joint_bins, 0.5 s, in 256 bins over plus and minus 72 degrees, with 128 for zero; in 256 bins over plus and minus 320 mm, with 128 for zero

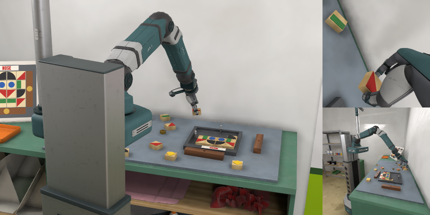R joints -4 63 77 -2 -32, 762 45 95, 18 -31 -93, 87 49 1, 22, tips 15 21 124, 15 71 125, 7 45 63. Torso joints 760. Base. Camera -1081 -833 821, 82 47 -33, 51 -86 2

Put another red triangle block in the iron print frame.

146 118 152 114 128 19 128 128 128 128 128 128 128 128 128 128 128 128 128
